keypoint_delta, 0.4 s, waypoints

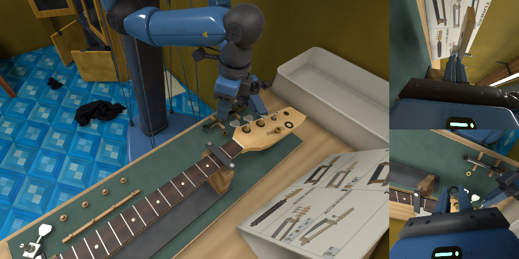R 100 416 398, 0 100 -1, 37 1 93, 22. L 230 480 456, 27 1 -96, 0 -100 -1, 4. Base. Camera 605, 4 78 62, 100 -6 0

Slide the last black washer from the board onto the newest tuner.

R612475515508500523491499482 L500500500500504500500495500 B500500500
